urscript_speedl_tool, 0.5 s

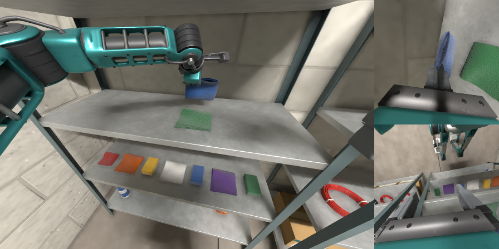R 242 89 85, 0 100 0, -98 0 21, 94. L 39 130 502, 18 57 80, -13 82 -56, 5. Camera 1234, 0 57 82, 100 0 0

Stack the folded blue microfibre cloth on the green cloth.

speedl(in_tool([0.000, 0.000, 0.000, 0.00, 0.00, 0.00]), a=5) # right
rq_move(0) # right
speedl(in_tool([-0.001, 0.053, -0.006, 0.00, 0.00, 0.00]), a=5) # left
rq_move(239) # left
